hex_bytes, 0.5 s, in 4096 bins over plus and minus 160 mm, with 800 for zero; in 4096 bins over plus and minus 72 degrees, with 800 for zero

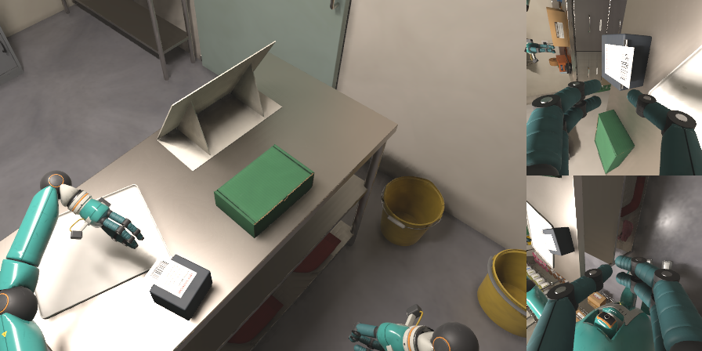R 198 953 305, -50 82 29, 71 58 -41, 3, tips 0 -11 145, 12 10 146, -12 9 146. L -330 1018 575, 78 49 -40, -43 87 22, 32, tips 0 25 145, 12 -24 146, -12 -24 147. Base. Camera 1158, 0 79 61, 100 0 0

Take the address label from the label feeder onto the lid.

800800800800800800FA08008008008008008008008008008B69B99F88E87F1800BF0800800800800800800800800800800800800
